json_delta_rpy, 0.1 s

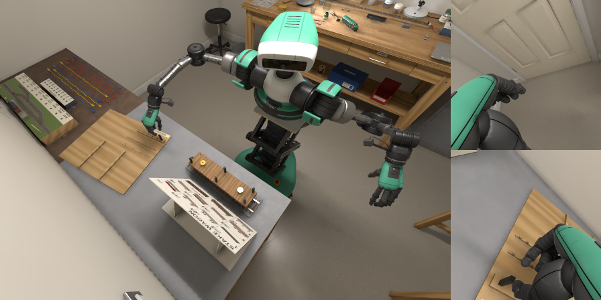R 553 -432 943, 0 1 -100, 98 20 0, 11, tips 15 28 124, 15 65 125, 7 44 75, -10 40 66, -21 39 59. L 240 539 1029, 0 0 -100, -90 -43 0, 96, tips 15 12 123, 21 -106 124, 4 -106 125, -13 -107 122, -28 -104 102. Base. Camera 825 348 1826, -39 -39 -84, -65 76 -5

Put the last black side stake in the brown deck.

{"right": {"position": {"x": 0.2, "y": -1.4, "z": -2.4}}}
